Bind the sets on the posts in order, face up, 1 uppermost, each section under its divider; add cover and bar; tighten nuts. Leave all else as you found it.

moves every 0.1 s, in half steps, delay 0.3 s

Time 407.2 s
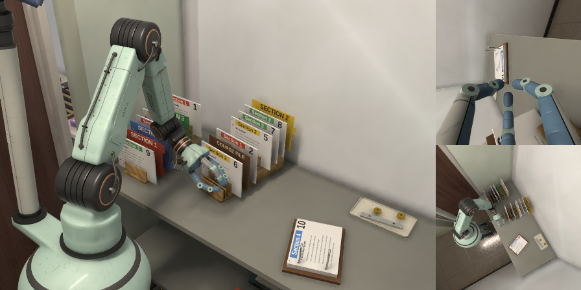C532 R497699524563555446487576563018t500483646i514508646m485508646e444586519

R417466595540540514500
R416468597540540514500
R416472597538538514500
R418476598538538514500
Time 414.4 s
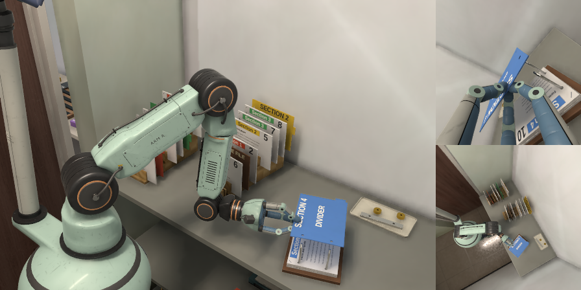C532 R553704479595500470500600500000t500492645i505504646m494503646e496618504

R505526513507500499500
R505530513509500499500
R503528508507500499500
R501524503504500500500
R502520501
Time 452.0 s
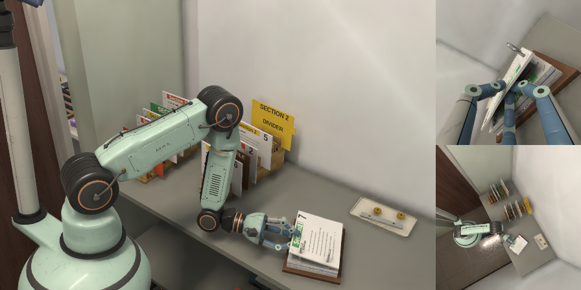C532 R555721483596506471493600498008t500486646i509507645m492507645e500631507

R478498506
R463492511t500499500i502500500m497501500
R452484517t500498501i502500501m497501501
R443476528506504502500i503500501m497501501
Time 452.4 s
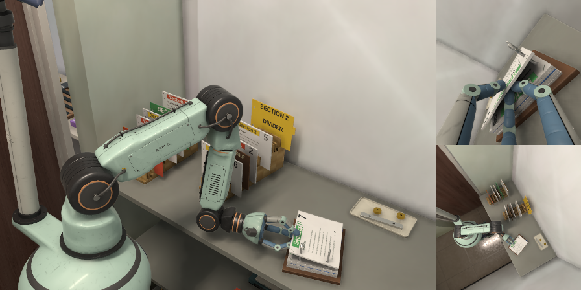C532 R553721483596506471493600498010t500486645i510508645m491508645e500631509

R437468541513510505500t500498501i503501501m497500501
R432458554518516508500
R429454566522520509500i502501501m498500501
R424450577528524510500
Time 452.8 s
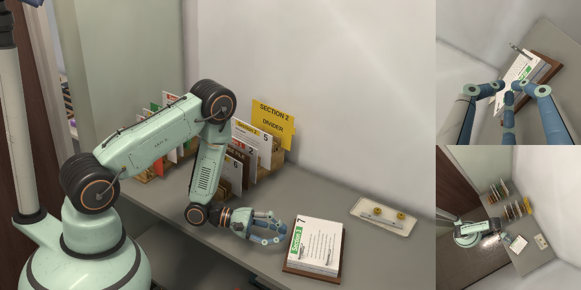C532 R544718487595508471492600500013t500485646i512508645m488508646e494628515

R424446583532526511500
R424446589535530515500
R424448594537532515500
R423450600540534514500
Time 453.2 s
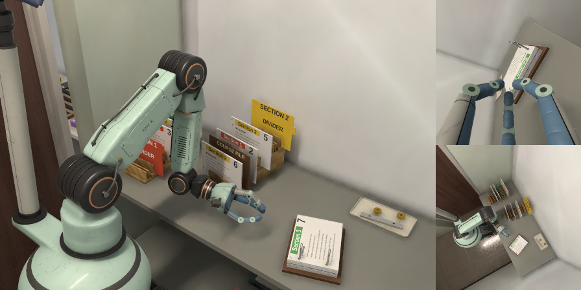C532 R528709500590519461487598517017t500484646i514509646m486508647e473610526

R424450603541536515500
R427454606541536515500
R432458606540536514500
R431462608540538514500
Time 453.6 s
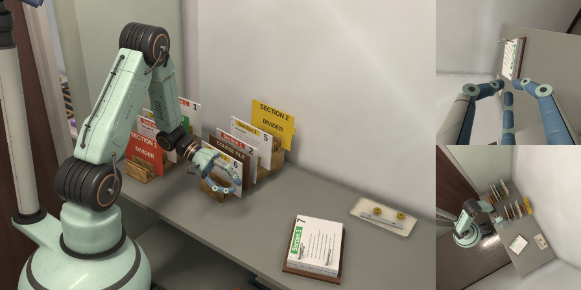C532 R508697522574543448485585550017t500484646i514509647m486508647e448589521

R432464610540538514500
R435466609540538513500
R435468609540538513500
R434472611540538514500
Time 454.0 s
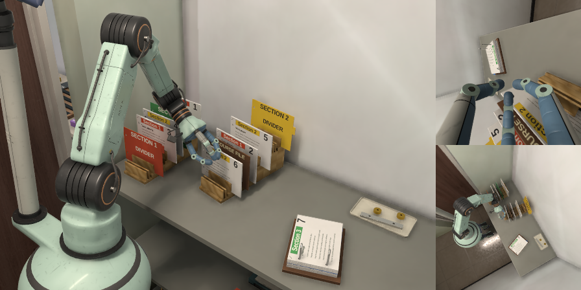C532 R492689544554566447495565576017t500484646i514509647m486508647e442586519

R436474612540538514500
R438476611540538513500
R440480607538536512500
R441482605538536514500
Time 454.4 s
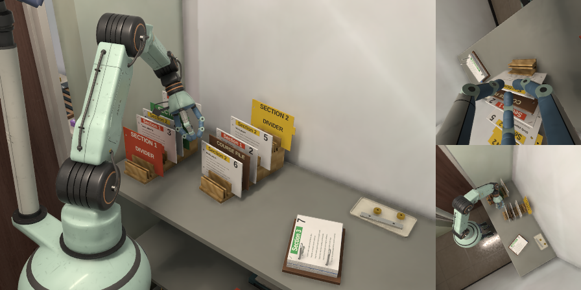C532 R478683565535582455511544589017t500484646i514509647m486508647e440587521

R443486604536536513500
R450488598534532512500
R454492589530530511500
R460496579527526509500
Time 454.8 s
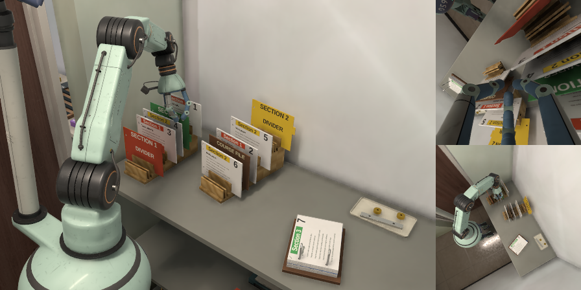C532 R464679589517595472533521592017t500484646i514509647m486508647e438590526

R467500569525522508500
R474502556519518506500
R481504540514514504500
R491502522
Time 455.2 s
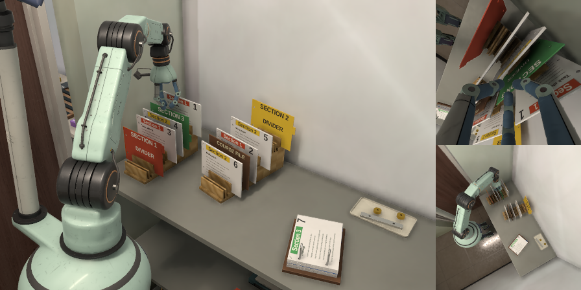C532 R452678610504600493554504584017t500484646i514509647m486508647e436595532

R499500508504502502500
hold
hold
R504520500500502500500
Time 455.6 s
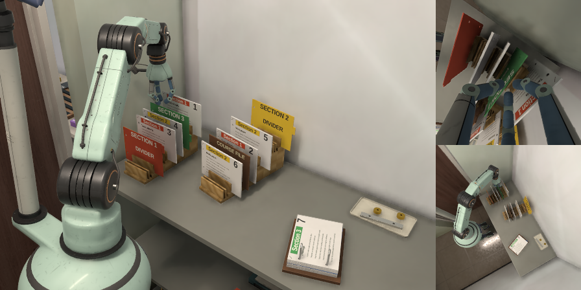C532 R448678617502600500561499579017t500484646i514509647m486508647e436597533

R506542502500504500500
R506542502
R502530501t500504500i496497500m505497500
R500514500
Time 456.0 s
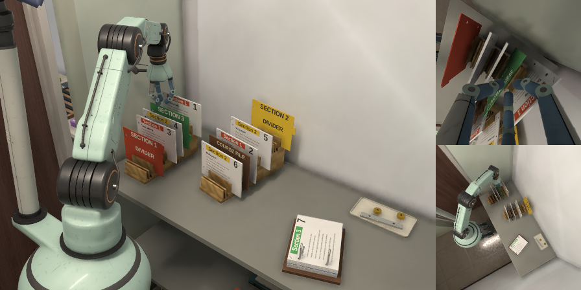C532 R449680618501600501562498579017t500484646i514509647m486508647e436597534

Rt500504501i496497500m505497500
R500500500t500504501i495497500m505497500
Rt500505500i495497500m505497500
Rt500506500i495497500m505497500
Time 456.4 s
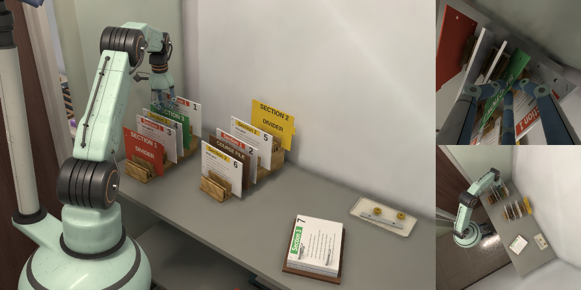C532 R449687618501600501562499578011t500486646i512507647m489507647e437599535

Rt500507496i492495495m508495495
Rt500518488i478487482m522486482
Rt500528479i467480468m533480467
Rt500528479i468481468m533480467
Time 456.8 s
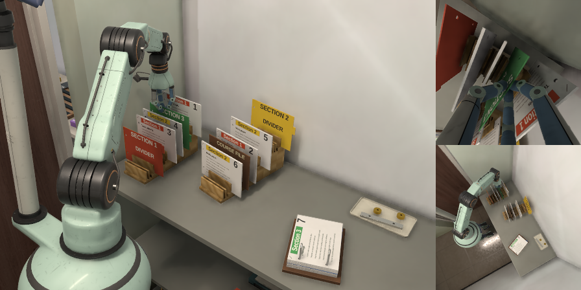C532 R449687618501600501562498578003t500490648i508505648m493505648e437599535

R500496500t500522485i475485478m526484476
R500480500t500521487i476485480m525484478
R500460500
R498440499
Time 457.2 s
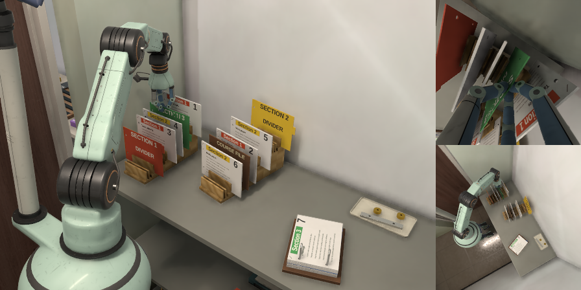C532 R449687618501600501562499578000t500492646i505504645m495504646e437599535

R503424497t500523485i474484478m527483476
R525406487494494500500t500525482i471482473m529481471
R549394475486488498500t500528479i469481469m532480467
R569400464478482500500t500529478i468480467m533479465
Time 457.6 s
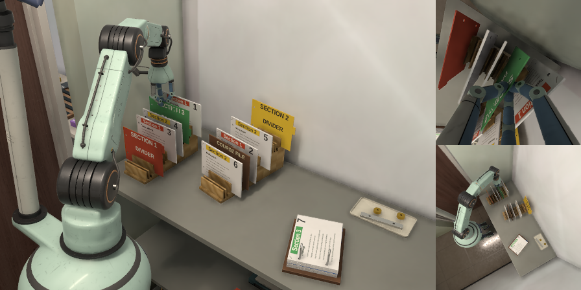C532 R449679618501600501562498578000t500492646i506504646m495504646e436597533

R580414453472478499500
R581434432466470499500
R578454411459464500500
R577482400457462499500
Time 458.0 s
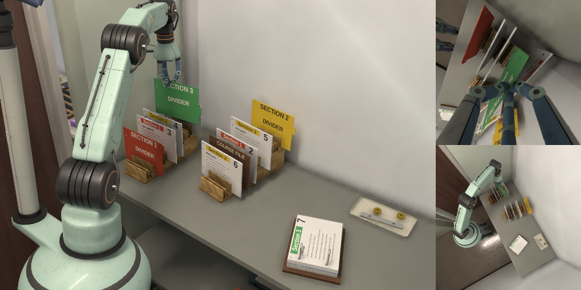C532 R459657613502600493556505583000t500492646i506504645m495504646e439597533

R576508397458462497500
R574524396459462494500
R571534398458462491500
R567542396459460489500
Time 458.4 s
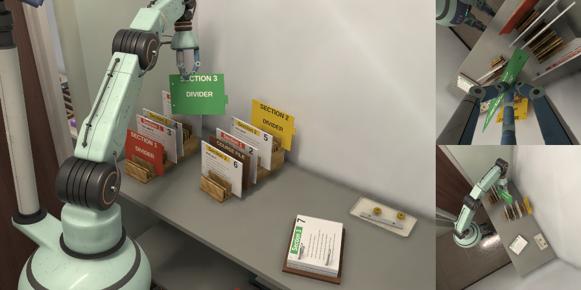C532 R476646595507594467534529590000t500492646i505504645m495504646e446600533

R567548396459458489500
R566550395462458488500
R566552395462460486500
R562552398462460486500
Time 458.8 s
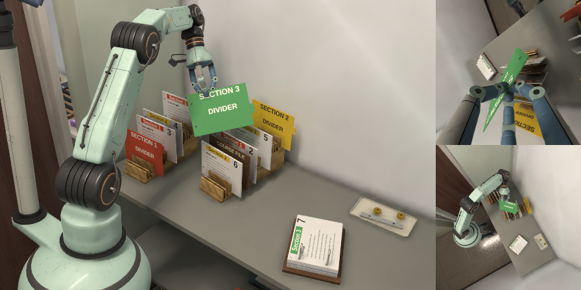C532 R494654569528578444508556582000t500492646i505504645m495504646e447590523

R563554396460460486500
R563554396463460485500m532478465
R563556396463460485500
R562556394465462485500
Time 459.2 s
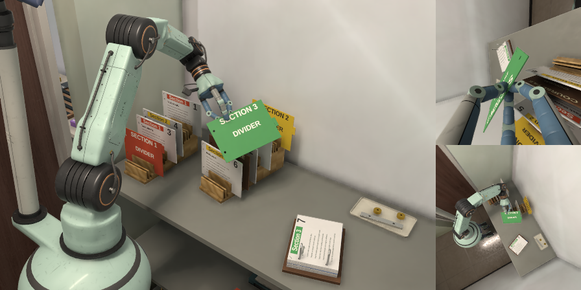C532 R508663549550560437494575566000t500492646i505504645m495504646e447586517

R562556394465464485500
R560558393468466484500
R560560393469468485500
R562560394470470488500
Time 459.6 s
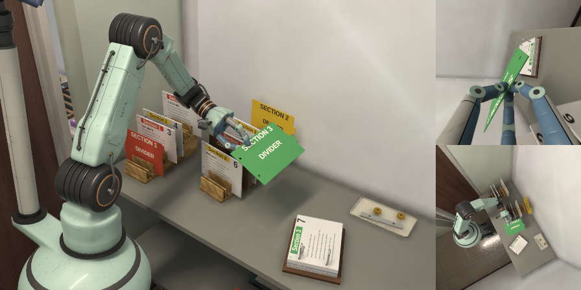C532 R523673527573535442489591541000t500492646i505504645m495504646e451585514

R562560394474474489500
R560564393480478490500
R556564398484480491500
R548564412485484494500
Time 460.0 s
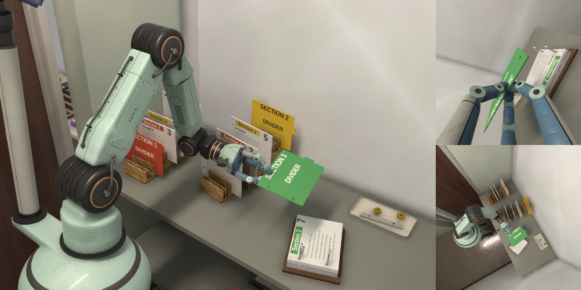C532 R539686502590511457494599513000t500492646i505504645m495504646e471597513

R537558433489490495500i468480468m532477464
R519546460
R504532486t500527481i470481471m530478468
R498518499t500521486i476484479m524480476
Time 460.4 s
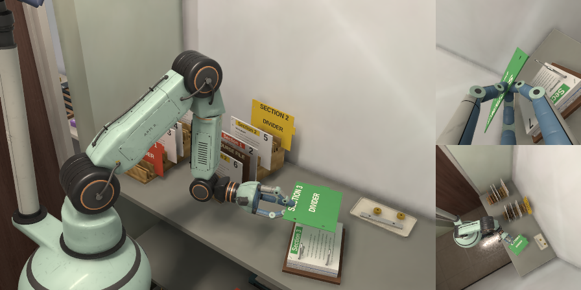C532 R552699482595501468499600501000t500492646i505504645m495504646e493613504

Rt500521487i477485481m523481478
hold
Rt500522486
R500502500
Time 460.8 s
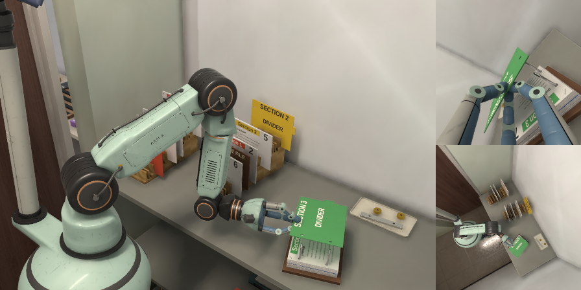C532 R553704479595500469500600499000t500491646i506503645m495503646e496618504

R504514506505498498500
R506526511509498495500
R506530511508498497500
R505528509507498499500
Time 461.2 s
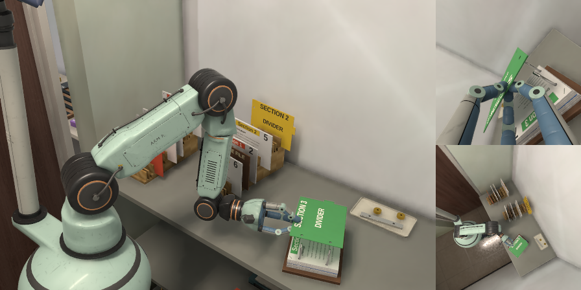C532 R553705479595500469500600500000t500491646i506503645m495503646e497619504

R500524504
R499520502
R500516500
R503508499
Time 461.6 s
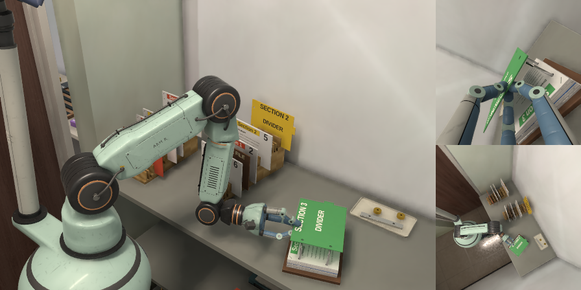C532 R554711481596499471503600506000t500491646i506503645m495503646e499625506

R500504500
R498506499
R498506499
R500506500
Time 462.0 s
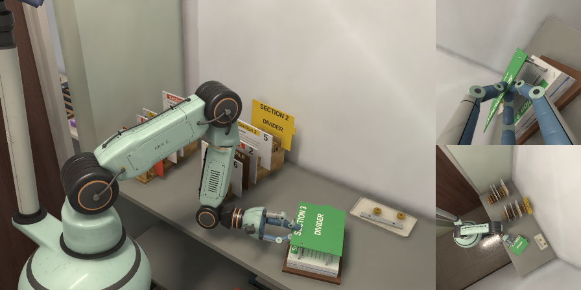C532 R554714481596499471502600506000t500491646i506503645m495503646e500628506

hold
hold
Rt500523485i478485481m523480477
hold
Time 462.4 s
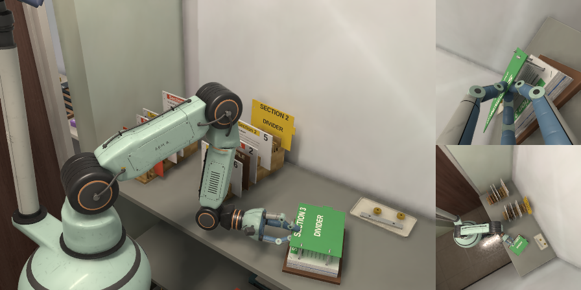C532 R554715481596500471502600506000t500491646i506503645m495503646e500629507

hold
R500506500503500503500
R500512500504500510500
R500516500506500518500
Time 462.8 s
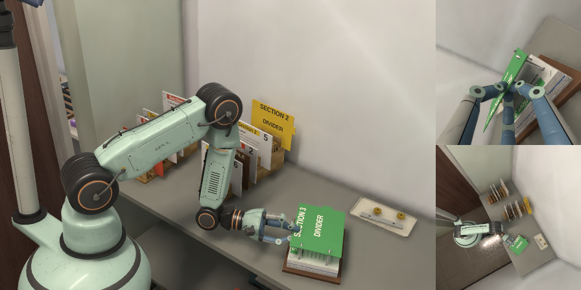C532 R554715481596500471502600506000t500491646i506503645m495503646e500629507

R500518500507500520500
R500514500507500520500
R500510500505500515500t500518489i483489487m519486484
R500506500503500508500t500506497i494496497m507494496
